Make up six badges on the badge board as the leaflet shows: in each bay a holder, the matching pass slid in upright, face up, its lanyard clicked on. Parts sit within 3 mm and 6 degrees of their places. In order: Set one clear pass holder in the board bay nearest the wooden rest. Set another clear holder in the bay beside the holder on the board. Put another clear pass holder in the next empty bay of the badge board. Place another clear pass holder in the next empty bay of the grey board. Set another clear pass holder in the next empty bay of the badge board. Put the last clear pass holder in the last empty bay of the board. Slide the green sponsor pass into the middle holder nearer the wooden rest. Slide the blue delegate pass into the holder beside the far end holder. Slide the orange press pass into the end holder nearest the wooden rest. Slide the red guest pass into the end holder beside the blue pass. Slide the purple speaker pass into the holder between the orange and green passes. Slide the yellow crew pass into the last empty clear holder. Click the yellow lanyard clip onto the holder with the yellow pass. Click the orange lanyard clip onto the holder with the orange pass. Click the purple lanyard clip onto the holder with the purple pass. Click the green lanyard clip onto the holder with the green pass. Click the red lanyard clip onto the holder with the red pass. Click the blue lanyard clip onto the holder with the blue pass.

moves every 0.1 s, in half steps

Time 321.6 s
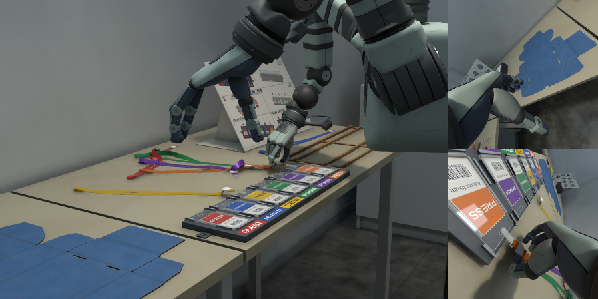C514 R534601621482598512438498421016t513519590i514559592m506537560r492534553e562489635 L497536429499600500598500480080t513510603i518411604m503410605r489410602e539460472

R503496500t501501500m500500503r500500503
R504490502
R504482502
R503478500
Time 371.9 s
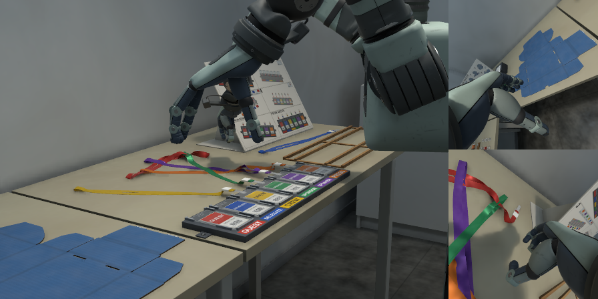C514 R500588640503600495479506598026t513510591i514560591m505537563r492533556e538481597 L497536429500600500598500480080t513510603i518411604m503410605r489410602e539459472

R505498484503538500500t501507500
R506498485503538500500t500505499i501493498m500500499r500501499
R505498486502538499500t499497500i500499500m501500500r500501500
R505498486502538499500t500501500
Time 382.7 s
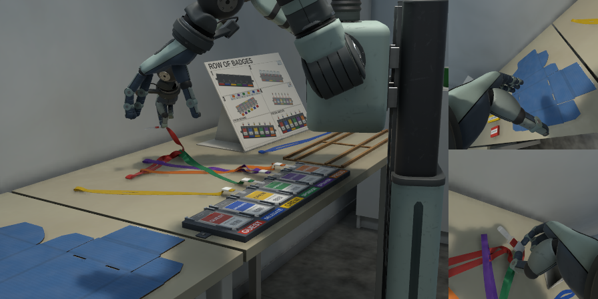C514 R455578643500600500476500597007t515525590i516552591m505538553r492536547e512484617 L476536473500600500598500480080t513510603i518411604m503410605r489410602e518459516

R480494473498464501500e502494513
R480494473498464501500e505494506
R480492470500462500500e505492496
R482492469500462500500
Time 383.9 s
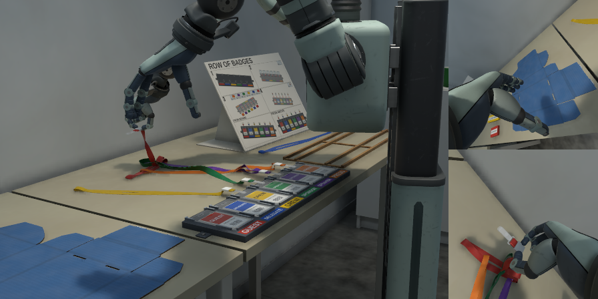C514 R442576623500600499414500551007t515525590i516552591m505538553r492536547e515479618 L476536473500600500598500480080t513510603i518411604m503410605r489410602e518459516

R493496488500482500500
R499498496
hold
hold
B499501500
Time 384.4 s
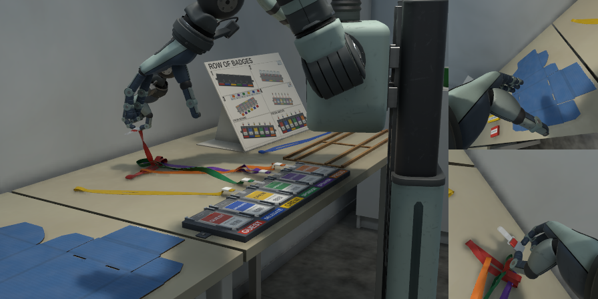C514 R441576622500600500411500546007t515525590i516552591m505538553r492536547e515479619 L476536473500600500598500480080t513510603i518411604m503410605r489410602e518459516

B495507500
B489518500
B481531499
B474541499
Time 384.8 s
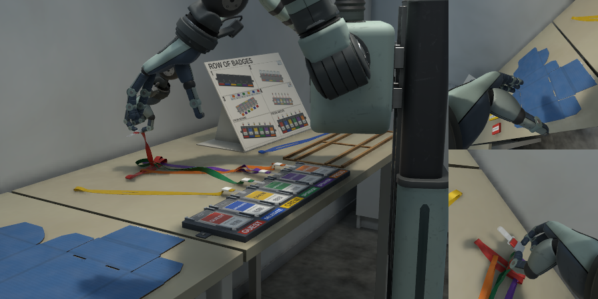C514 R444576616500600499411500546007t515525590i516552591m505538553r492536547e518479611 L478536467500600499598500479080t513510603i518411604m503410605r489410602e521459509

B469548500
B467552500
B467553500
B468550500
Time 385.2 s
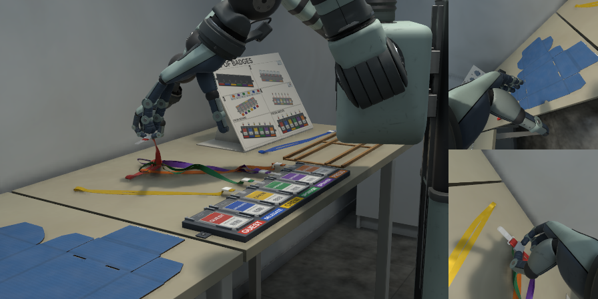C514 R453575591500600500411500546007t515525590i516552591m505538553r492536547e527479588 L487536441499600500598501479080t513510603i518411604m503410605r489410602e529459485

B472544500
B478536499
B485525499
B492512500
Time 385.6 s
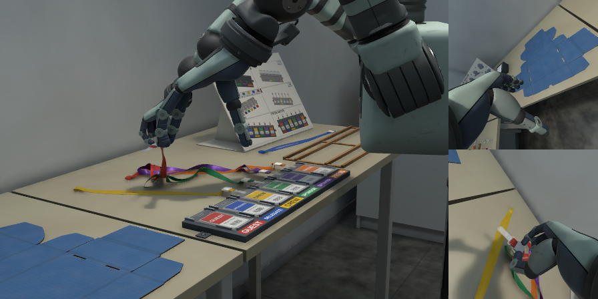C514 R460575573500600500411500546007t515525590i516552591m505538553r492536547e533479571 L493537424499600500598501479080t513510603i518411604m503410605r489410602e536459469

hold
hold
L502498503
hold
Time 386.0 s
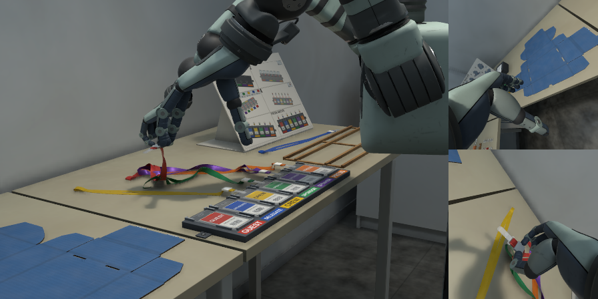C514 R460576574500600499411500547007t515525590i516552591m505538553r492536547e534479570 L493536425500600499598500479080t513510603i518411604m503410605r489410602e536459468

hold
hold
hold
hold
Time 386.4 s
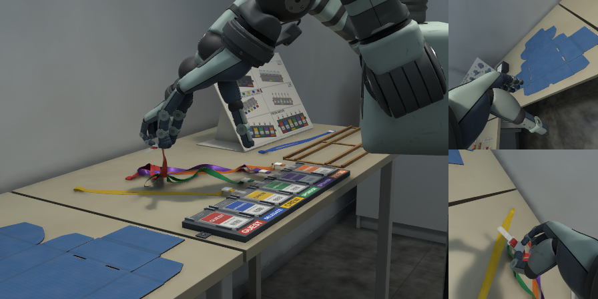C514 R460575573500600500411500546007t515525590i516552591m505538553r492536547e534479569 L494536423499600500598500479080t513510603i518411604m503410605r489410602e536459467

L502498503
R503498500
hold
R501498494500494500500
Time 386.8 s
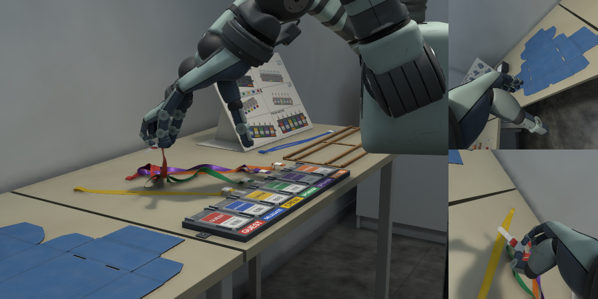C514 R460576573500600500411500546007t515525590i516552591m505538553r492536547e534479569 L494536423500600500598500479080t513510603i518411604m503410605r489410602e536459467

R493500488500486500500
R487500480500476500500
R484500475500468500500
R480498470498466501500
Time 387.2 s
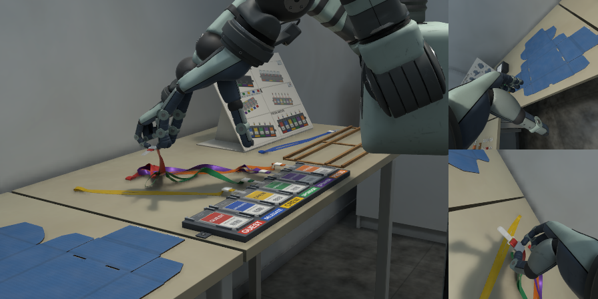C514 R457576569500600500405500532007t515525590i516552591m505538553r492536547e533480570 L494536424500600500598500479080t513510603i518411604m503410605r489410602e536459467

R480498470498464501500
R482500469498464501500
R482502469500464500500
R483502467499464498500
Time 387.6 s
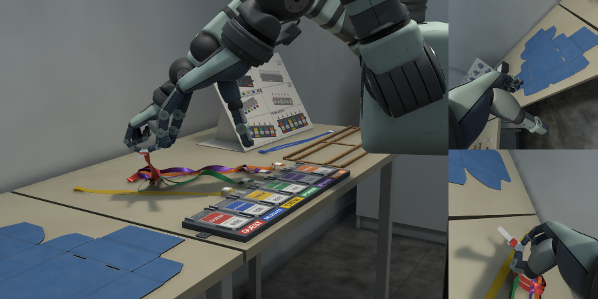C514 R453576562500600500400500506007t515525590i516552591m505538553r492536547e532482572 L494536424500600500598500479080t513510603i518411604m503410605r489410602e536459467

R486502471497464500500
R490506473498464501500
R493508473498464501500
R497510475500464500500
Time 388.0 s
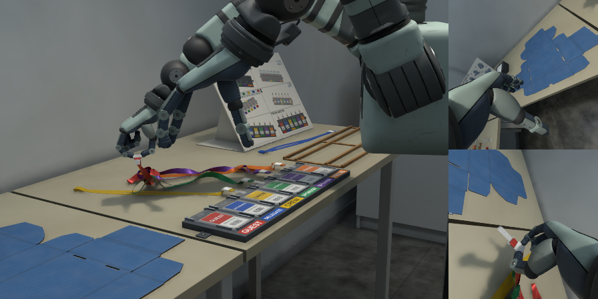C514 R450577556500600499402500479007t515525590i516552591m505538553r492536547e529486574 L494536424500600500598500479080t513510603i518411604m503410605r489410602e536459467

R499512476500464500500
R502516476498464501500
R503516478498464501500
R507518480500464500500
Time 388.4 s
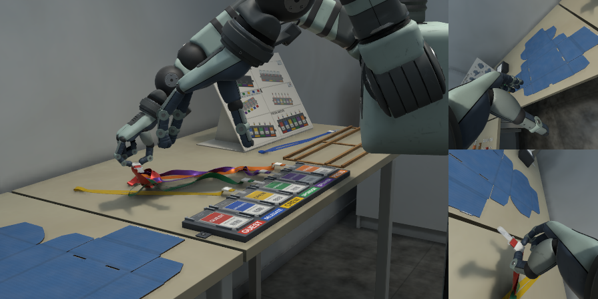C514 R450581550500600499411500454007t515525590i516552591m505538553r492536547e526490576 L494536424500600500598500479080t513510603i518411604m503410605r489410602e536459467

R510520480500464500500
R513522480497464500500
R516522481497464500500
R520524480500466500500
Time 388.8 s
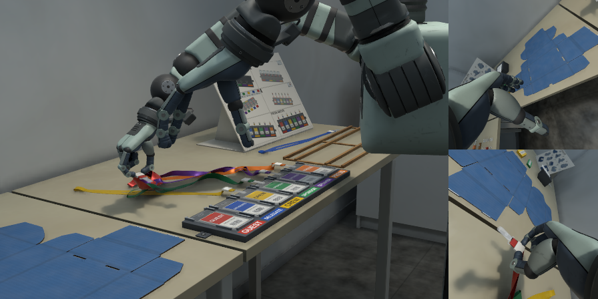C514 R452585546501600499426500432007t515525590i516552591m505538553r492536547e524496577 L494536424500600500598500479080t513510603i518411604m503410605r489410602e536459467

R528526477500468500500
R538528474500472500500
R548528474500478500500
R552526476500486500500
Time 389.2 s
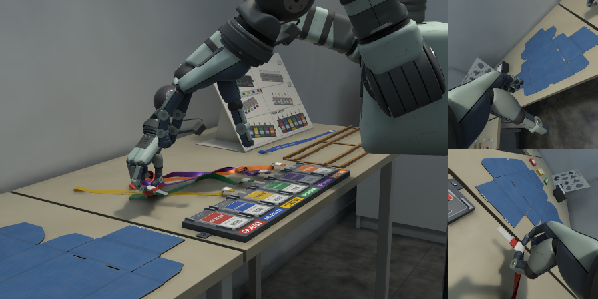C514 R459592541501600500442500419007t515525590i516552591m505538553r492536547e523498576 L494536424500600500598500479080t513510603i518411604m503410605r489410602e536459467

R555522480
R553520484
R551518485
R545516484
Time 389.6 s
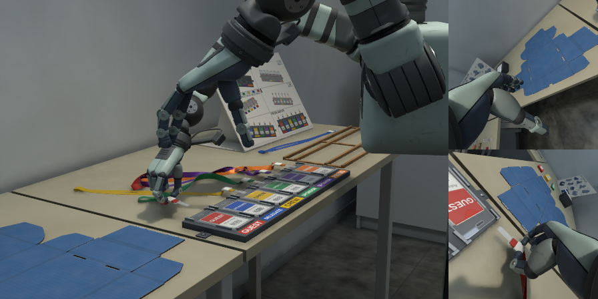C514 R470596536501600500444500417007t515525590i516552591m505538553r492536547e524496573 L494536423500600500598500479080t513510603i518411604m503410605r489410602e536459467

R538514484e500498497
R526510488e499502506
Re498504504
hold
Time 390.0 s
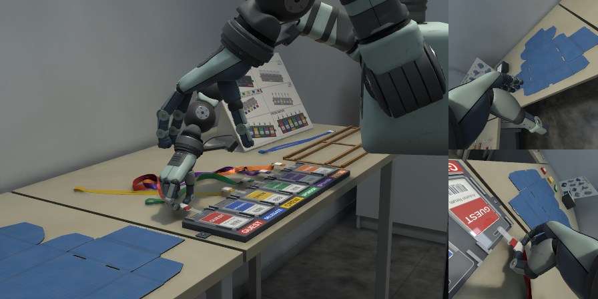C514 R475599534501600500444500417007t515525590i516552591m505538553r492536547e524495573 L494536424500600500598500479080t513510603i518411604m503410605r489410602e536459467

hold
hold
R504500502501498502500
R504504502502496503500
R504508502
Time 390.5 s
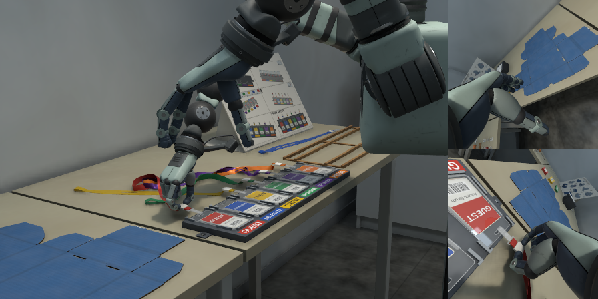C514 R475599534500600501445501417007t515525590i516552591m505538553r492536547e524495572 L494536424500600500598500479080t513510603i518411604m503410605r489410602e536459467

R503510500
R501506502
R501502502498500501500
hold
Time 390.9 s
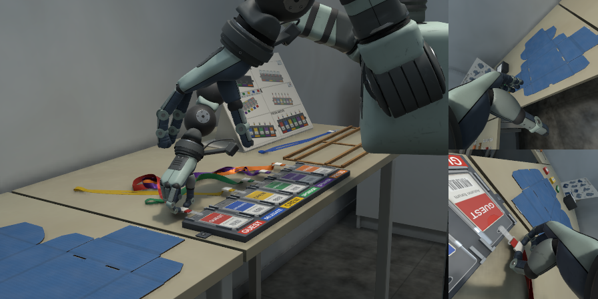C514 R475601534500600501445500416007t515525590i516552591m505538553r492536547e524496572 L494536424500600500598500479080t513510603i518411604m503410605r489410602e536459467

hold
Rt500504499i500495498
Rt500501499i500498499
Rt500499500i500501500
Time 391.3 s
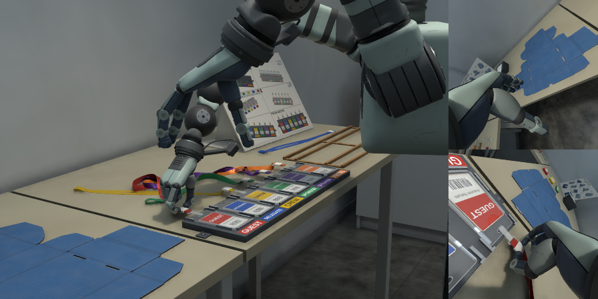C514 R475601534499600500445500416007t515525591i515552591m505538553r492536547e524496572 L494536424500600500598500479080t513510603i518411604m503410605r489410602e536459467

hold
Rt500499500i500501500
Rt500498500i500501500
Rt500496500i500503500
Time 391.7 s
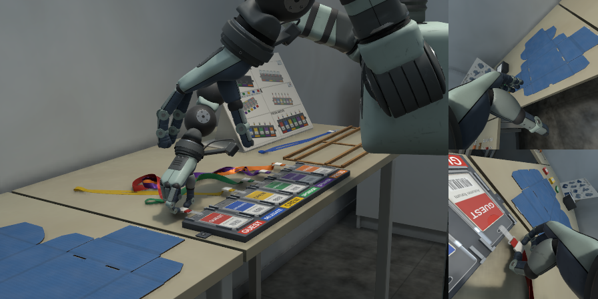C514 R475601534499600500445500416009t515523590i515554592m505538553r492536547e524496572 L494536424500600500598500479080t513510603i518411604m503410605r489410602e536459467

Rt499495500i499506500m500499503r500499502
Rt499497500m500500505r500499504
Rm500500505r500499505
Rm500500505r500499505
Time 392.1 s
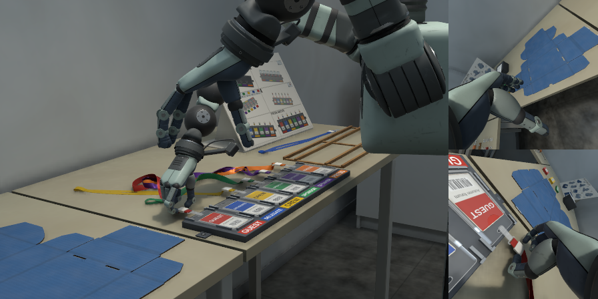C514 R475601534499600500445500416016t514519590i514559592m505537558r492534551e524496572 L494536424500600500598500479080t513510603i518411604m503410605r489410602e536459467

R504494502m500499504r500499504
R504490502
R504482502m500500502r500500502
R504478502
